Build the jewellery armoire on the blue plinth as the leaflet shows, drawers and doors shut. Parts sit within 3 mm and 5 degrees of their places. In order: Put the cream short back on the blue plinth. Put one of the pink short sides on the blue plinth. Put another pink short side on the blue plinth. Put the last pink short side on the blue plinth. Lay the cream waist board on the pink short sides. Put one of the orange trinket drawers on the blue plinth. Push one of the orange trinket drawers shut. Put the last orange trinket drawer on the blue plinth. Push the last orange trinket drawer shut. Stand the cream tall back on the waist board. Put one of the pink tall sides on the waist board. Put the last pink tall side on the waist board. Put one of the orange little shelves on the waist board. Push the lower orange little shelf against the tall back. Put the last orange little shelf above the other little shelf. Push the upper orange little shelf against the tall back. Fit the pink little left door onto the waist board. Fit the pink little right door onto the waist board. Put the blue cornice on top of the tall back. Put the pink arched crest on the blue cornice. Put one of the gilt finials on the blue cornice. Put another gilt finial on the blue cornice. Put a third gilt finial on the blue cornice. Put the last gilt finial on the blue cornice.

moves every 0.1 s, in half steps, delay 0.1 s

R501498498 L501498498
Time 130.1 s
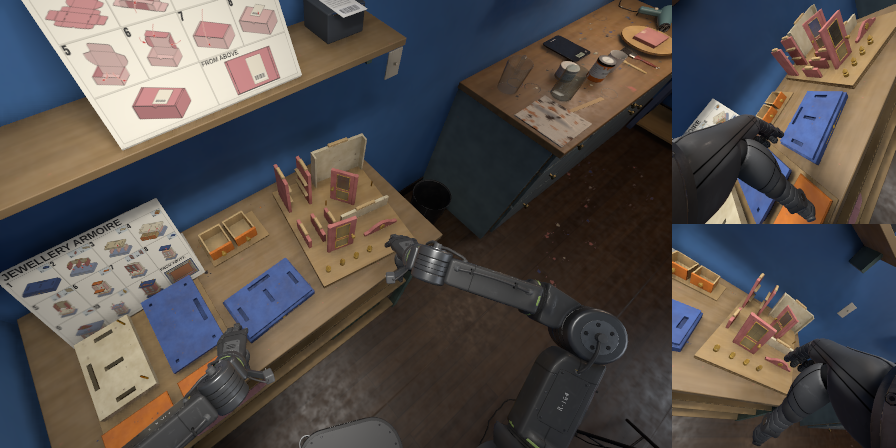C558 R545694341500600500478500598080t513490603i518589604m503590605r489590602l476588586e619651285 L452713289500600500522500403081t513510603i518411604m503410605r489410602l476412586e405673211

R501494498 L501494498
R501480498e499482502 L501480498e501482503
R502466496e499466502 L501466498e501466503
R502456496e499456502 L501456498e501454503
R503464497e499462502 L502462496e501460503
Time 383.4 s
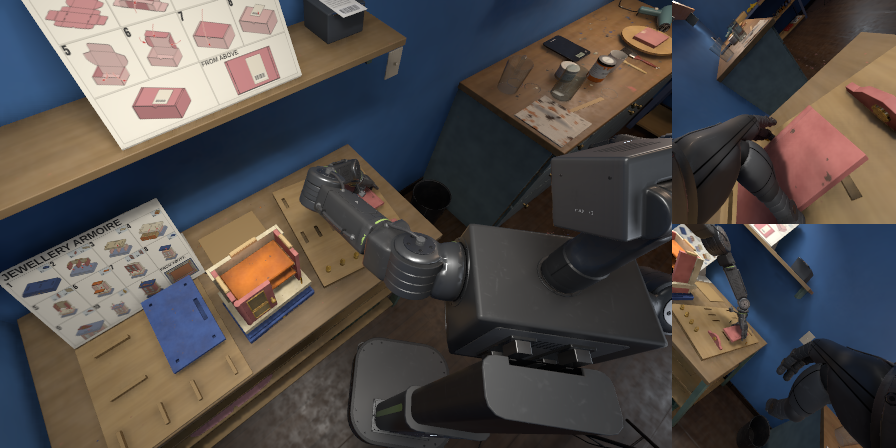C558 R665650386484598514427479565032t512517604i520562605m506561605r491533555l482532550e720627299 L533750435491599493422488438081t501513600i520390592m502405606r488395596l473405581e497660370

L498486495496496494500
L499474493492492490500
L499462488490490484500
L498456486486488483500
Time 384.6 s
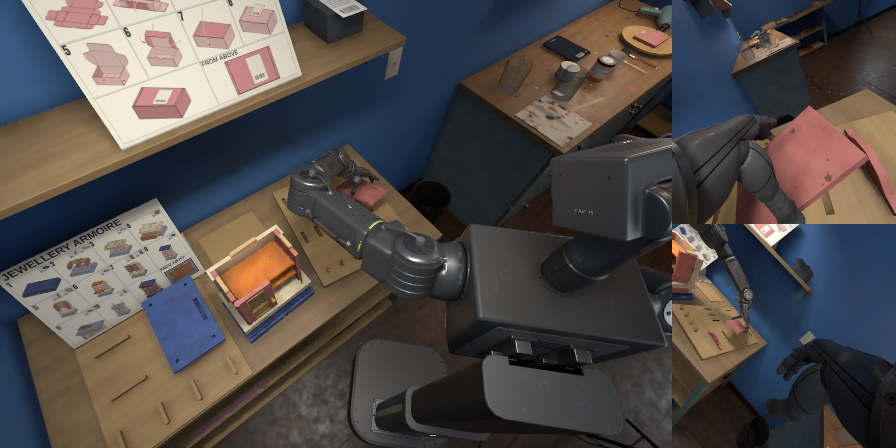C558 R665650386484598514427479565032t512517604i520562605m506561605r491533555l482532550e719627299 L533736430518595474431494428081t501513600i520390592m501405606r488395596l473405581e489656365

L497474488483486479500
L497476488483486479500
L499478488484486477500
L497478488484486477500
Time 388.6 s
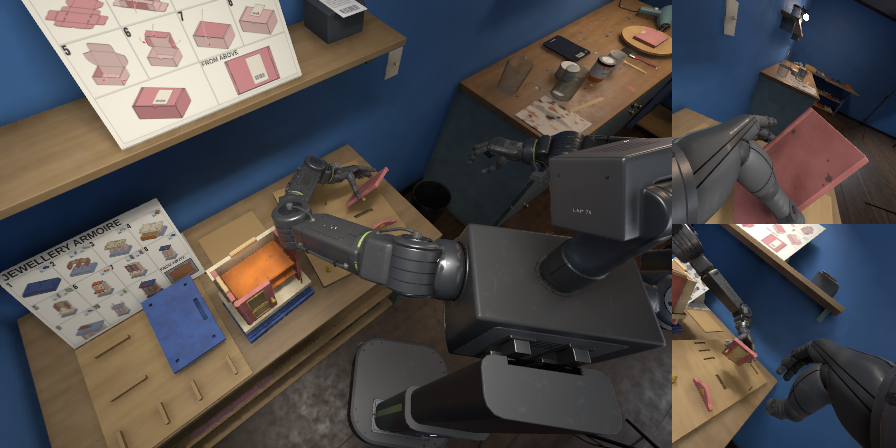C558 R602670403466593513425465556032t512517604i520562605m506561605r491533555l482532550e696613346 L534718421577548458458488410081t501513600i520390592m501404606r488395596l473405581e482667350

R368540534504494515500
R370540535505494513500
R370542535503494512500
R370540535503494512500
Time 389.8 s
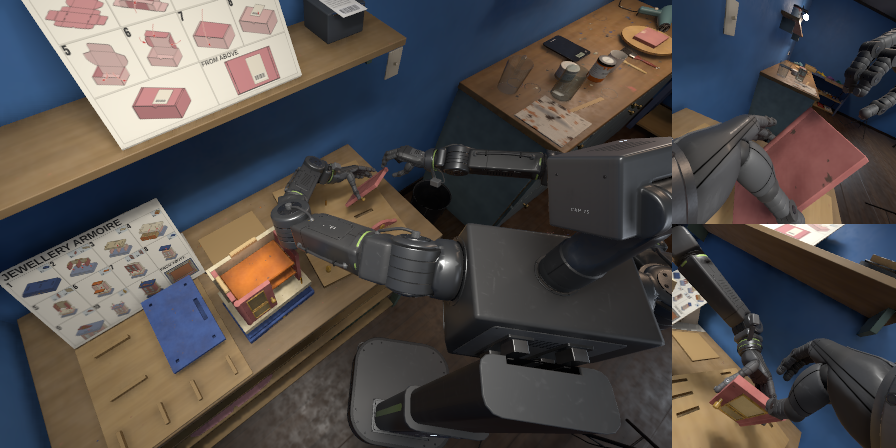C558 R548694418450586511427451548032t512517604i520562605m506561605r491533555l482532550e652645371 L533718421577548458458488410081t501513600i520390592m501404606r488395596l473405581e482667350

hold
R502502496
hold
hold
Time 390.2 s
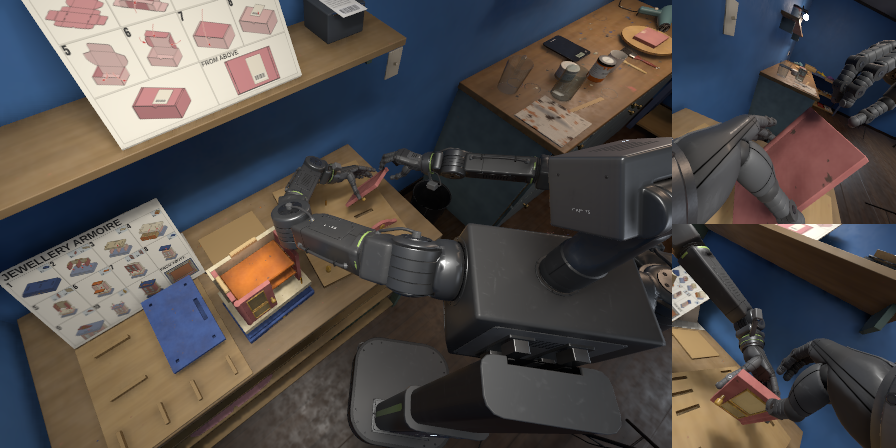C558 R547696418450586512427451548032t512517604i520562605m506561605r491533555l482532550e650648371 L534718421577548458458488410081t501513600i520390592m501404606r488395596l473405581e482667350

hold
hold
R504498495
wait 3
R492516498t500503500i500497500m500497500
R482534501500498500500t500505500i500495500m500495500
R474546503i500495500m500495500
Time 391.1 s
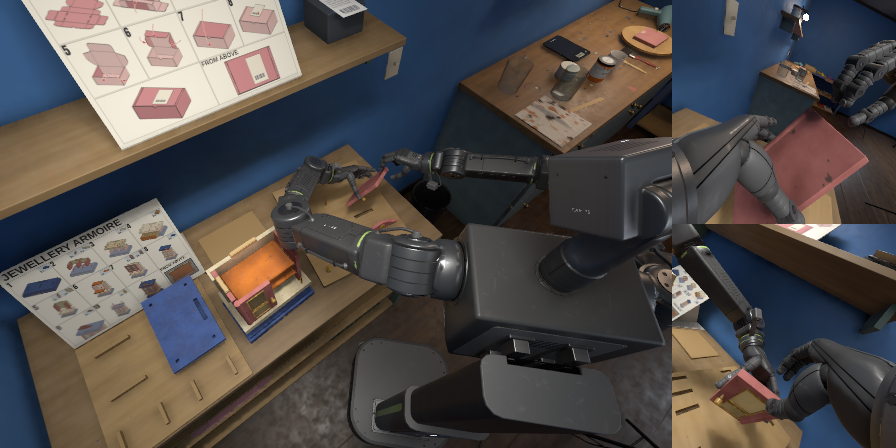C558 R547697418450586512427451548031t512517604i520561605m506561605r491533555l482532550e650648371 L534718421577548458458488410081t501513600i520390592m501404606r488395596l473405581e482667350

R474546503t500504500i500495500m500494500
R482532501t500504500i500495500m500494500
R492518498502500501500t500504500i500494500m500494500
Rt500504500i500494500m500494500
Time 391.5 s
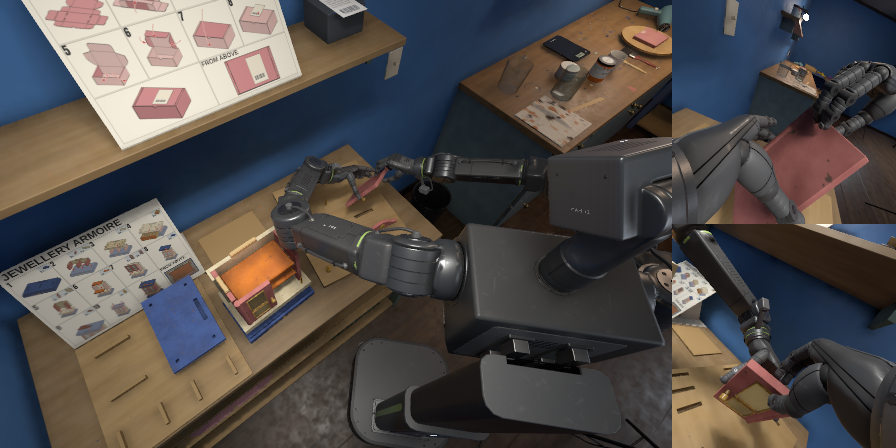C558 R543704420450586511427451547018t512523604i520555606m506553606r491533555l482532550e643650371 L533718421577548458458488410081t501513600i520390592m501404606r488395596l473405581e482667350

Rt500504500i500494500m500494500
Rt500504500i500494500m500494500
Rt500499500i500494500m500499499
Rt500503499i500498499m499497498
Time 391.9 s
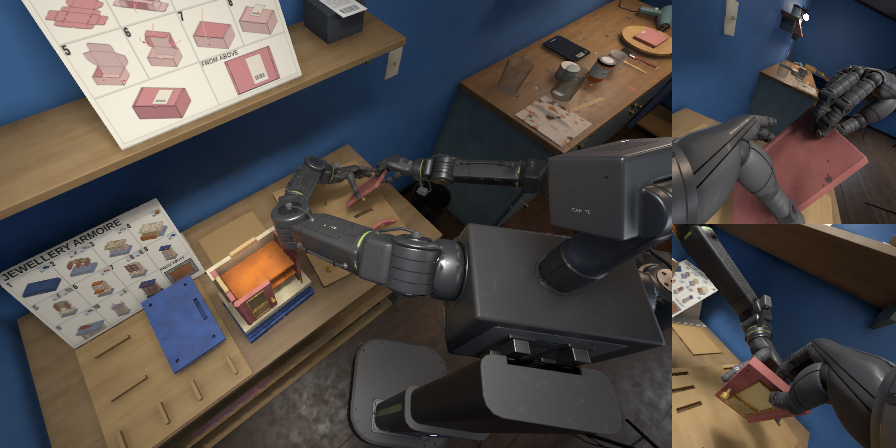C558 R543705420450586512427451547009t512526605i520548606m506547606r491533555l482532550e643651371 L534718421577548458458488410081t500513600i520390592m501404606r488395596l473405581e482667350

Rt502518494i499493497m499492496r500501499l500500499
Rt504532486i497488494m499486493r500500498l501500498
Rt505538479i496483491m498482489r500500497
Rt505536480i496482491l501500498
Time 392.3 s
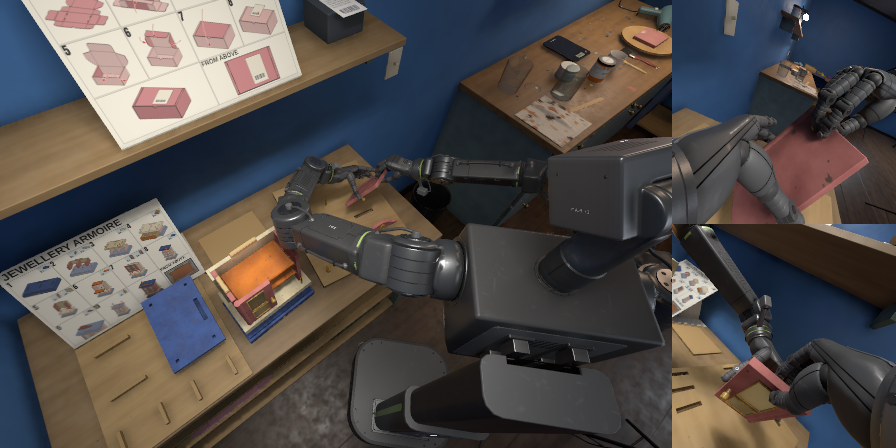C558 R542705420450586512427451547007t512527604i520546606m504546605r491534554l482533549e642651371 L534718421577548458458488410081t500513600i520390592m501404606r488395596l473405581e482667350

Ri496481490m502482489r500500498l501500498
Rt504534481r500500498l501500498 Lt499496501m500503500
Rr500500498l500500498 Lt499494501m500503500
Lt498493501m500504500
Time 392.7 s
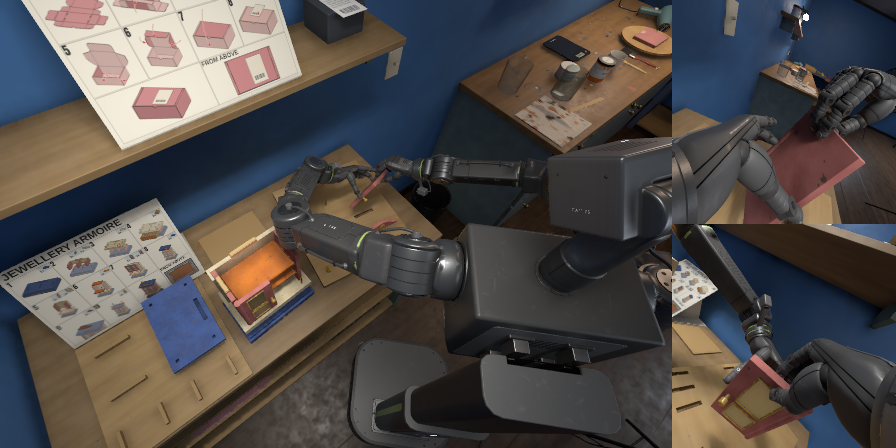C558 R543705420450586512427451547005t514528604i521547606m505546605r491533552l483533547e642651371 L534718421577548458458488410081t500508602i520390592m501411607r488395596l473405581e482667350

Ri495480490r500500498l500500498 Lt498493502m500504501
hold
Lt499495501m500504501
Rt502534482r500501499l500501499
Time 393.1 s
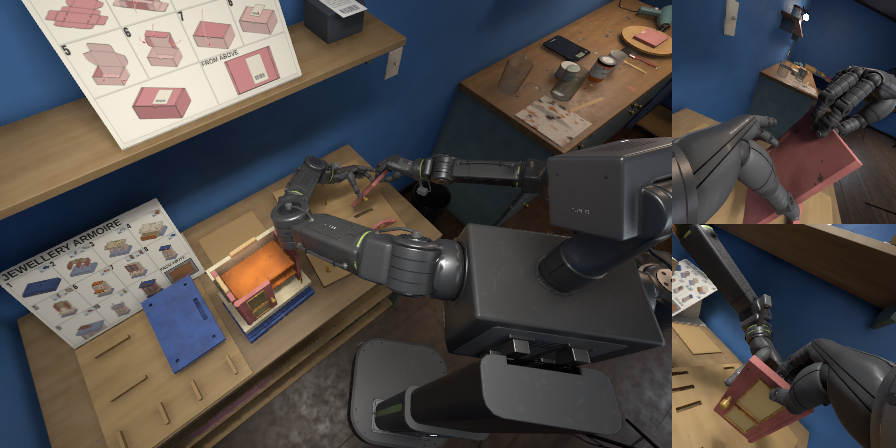C558 R543705420450586512427451547005t514529604i520548606m505546605r492533549l482533545e642651371 L534718421577548458458488410081t498503603i520390592m502416608r488395596l473405581e482667350

R502496492
hold
hold
Rr500501499l500501499
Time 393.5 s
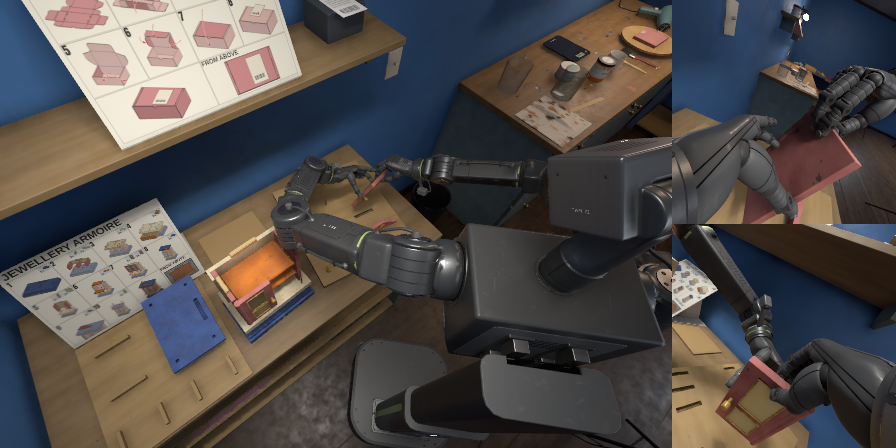C558 R542705420450586512427451547005t513529604i519548606m505546605r492534548l482534544e643651371 L534718421577548458458488410081t497502603i520390592m502418608r488395596l473405581e482667350

R503498495l501499501
Rl502498502
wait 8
L489488504t516515497i497515508m502487494r502509503l503502502
L472480513t520523493i497511506m502484492r502502500l503498498
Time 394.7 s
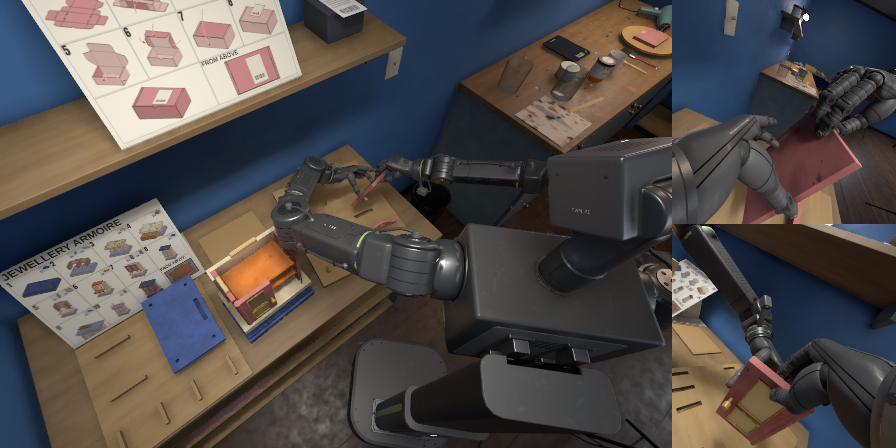C558 R543705420450586512427451547005t513529604i519548606m505546605r492535548l483532545e643651371 L534718421577548458458488410081t497502603i520390592m501418608r488395596l473405581e482667350

L449468534502498501500t519523491i498507503r501501499
L431458550505496503500t507510495i500499498m500492496r500500499
L425444562511492505500t499500499i500497497
L431430563517492510500t496496502i500497497m500498499r500501500
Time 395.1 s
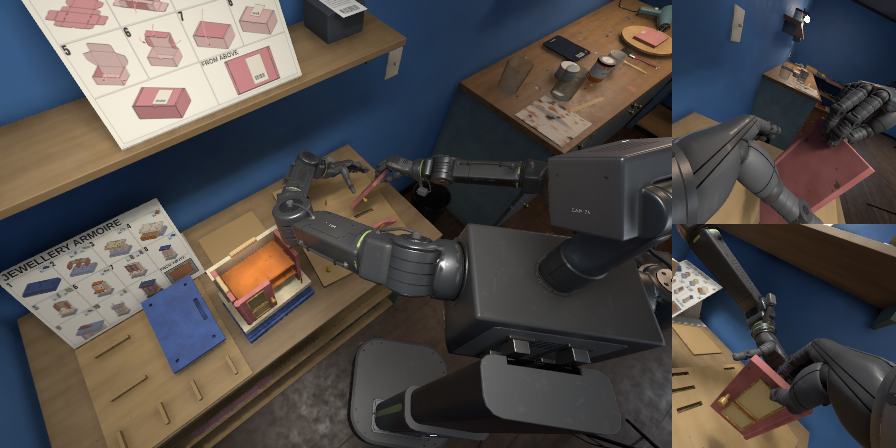C558 R542705419450586512427451547005t513529604i519547606m505546606r492535548l483532545e643651371 L527714426577548459459489410081t517525596i517403601m503402600r489399596l476403579e483666353

L464408530524500515500i500497498
L501390487528510520500t498498501i500497498
L535380448529520522500i500497497e434430443
L555378424528524522500i501497497e435426439
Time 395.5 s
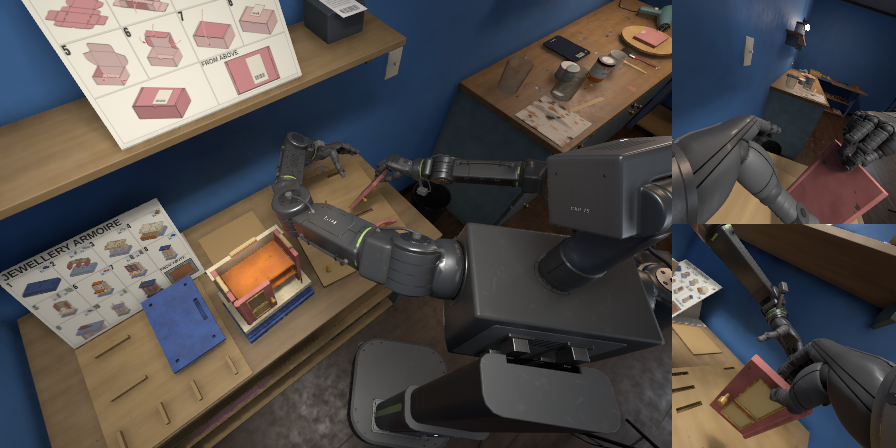C558 R542705420450586512427451547005t513529604i519547606m505546606r492535548l483532545e643651371 L519702433574557465460496408081t513521598i517403601m503400599r489400596l476403579e481661354

L564382413526526521500i501497497
L569384408524528520500i500497497
L568384410524528520500i500497497
L565382411526530521500i500497497
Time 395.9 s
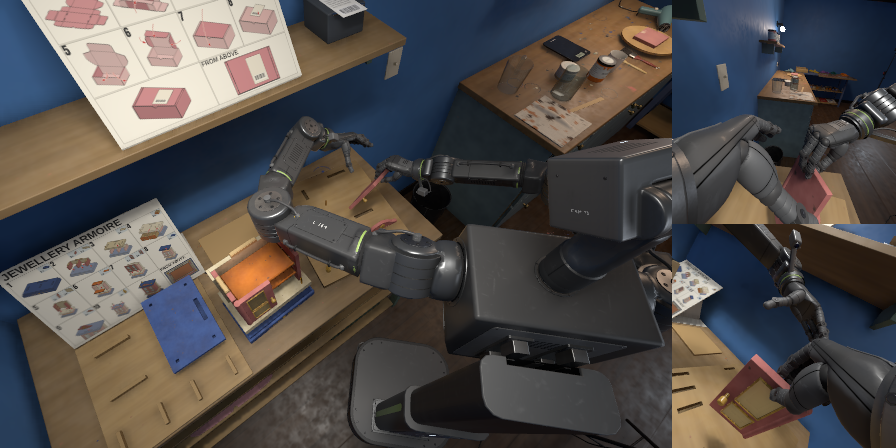C558 R542705419450586512427451547005t513529604i519547606m505546606r492535548l483532545e643651371 L527684421562571466449504414081t513520598i518403601m503400599r489400596l476403579e471649344

L554384417529532522500i500497497
L543386425530532525500i500497497
L526392439532532526500i500497497
L514398451532532526500i500497497
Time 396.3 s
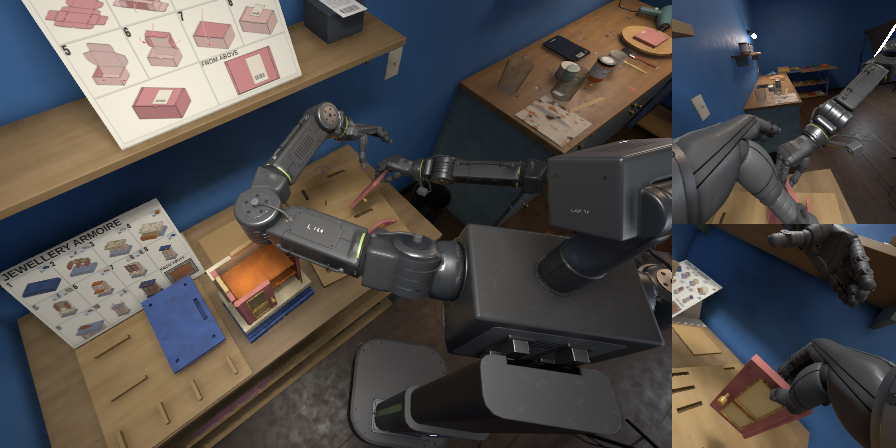C558 R542705419450586512427451547005t513529604i519547606m505546606r492535548l483532545e643651371 L535667409547582469435509425081t513520598i517403601m503400599r489400596l476403579e468642339

L498404466535532525500i501497497
L487412476535530525500i501497497
L474418486535530525500i500497497
L466424493535528525500i500497497e503482517
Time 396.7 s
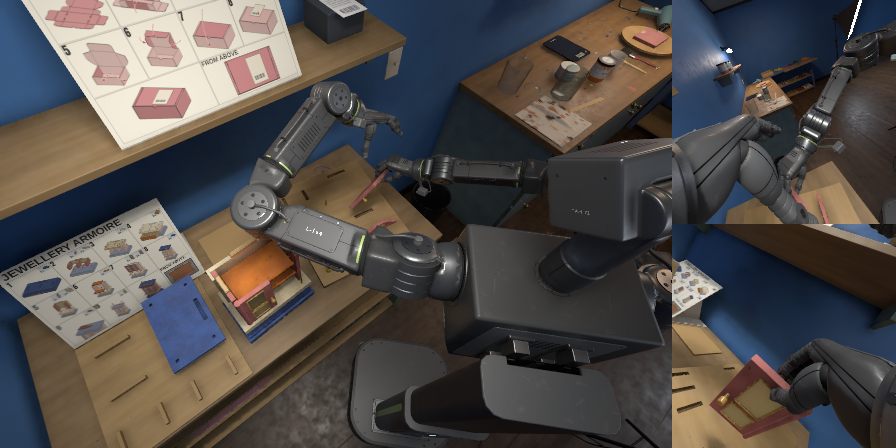C558 R542705419450586512427451547005t513529604i519547606m505546606r492535548l483532545e643651371 L535652403531593479422512439081t513520598i518403601m503400599r489400596l476403579e468638339

Re496496500 L461430499533526524500i500497497e506472511
Re496496500 L462436502531524523500i500497497e501454503
Re496498500 L464444501528522520500i500497497e500446496
L469452501525520518500i500497497e501444489
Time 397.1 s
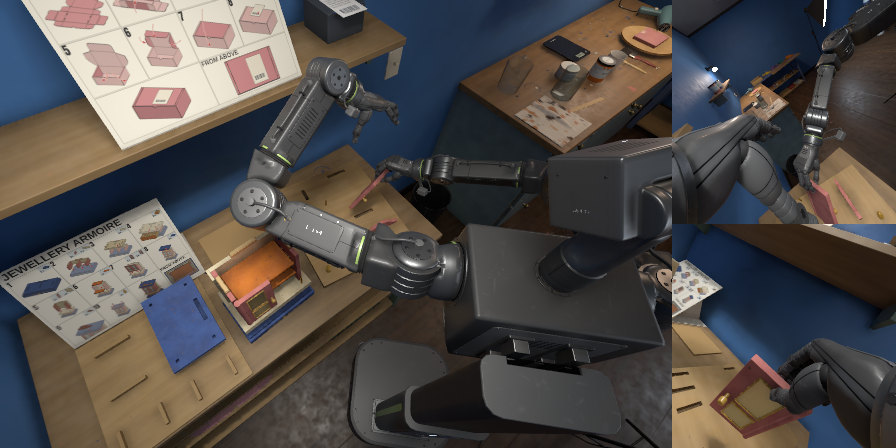C558 R542705419450586512427451547005t513529604i519547606m505546606r492535548l483532545e643651371 L529641404516598493413511453081t513520598i517403601m503400599r489400596l476403579e468634340

L478464499518514513500i501497497e500460491
L487476499i501497497e501472494
L495488497i500497497e501486498
Li500497497e500498500
